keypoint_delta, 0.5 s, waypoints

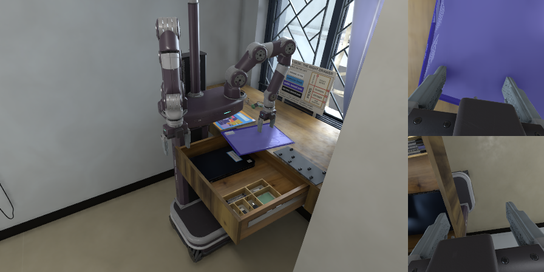R -123 631 897, 0 100 -1, -85 -1 -52, 94. L 386 798 1352, 0 100 0, -84 0 -54, 93. Base. Camera 1696, 0 54 84, 100 1 0

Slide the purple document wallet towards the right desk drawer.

R501500500499500500499500500 L497485496495500498504500501 B500500500
